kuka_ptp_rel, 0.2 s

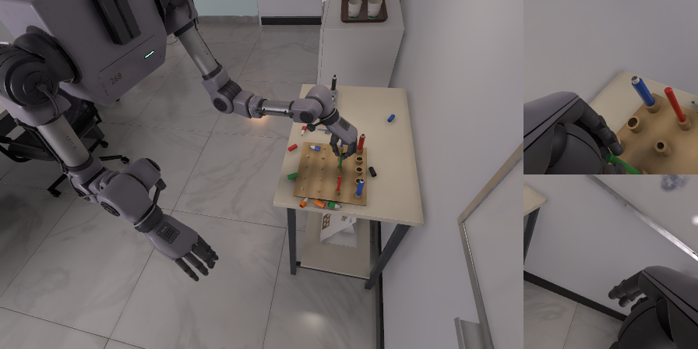R joints -11 4 136 2 -88 3, 380 -280 208, 0 0 -100, 100 0 0, 96, tips 15 -12 123, 26 105 124, 5 106 125, -16 106 122, -40 102 103. L joints 18 0 82 1 -63 -1, 591 272 102, 0 0 -100, -100 1 0, 8, tips 15 -35 124, 21 -57 126, 5 -58 125, -11 -40 66, -27 -38 60. Torso joints 519. Base. Camera 726 -431 849, -36 52 -77, 88 46 -10

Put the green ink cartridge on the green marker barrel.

L: GRIP(1.1)
L: SET_thumb({thumb_x 0.0, thumb_y -1.3, thumb_z 0.0})
L: SET_index({index_x -0.8, index_y 4.0, index_z 0.1})
L: SET_middle({middle_x 0.0, middle_y 2.8, middle_z 0.1})
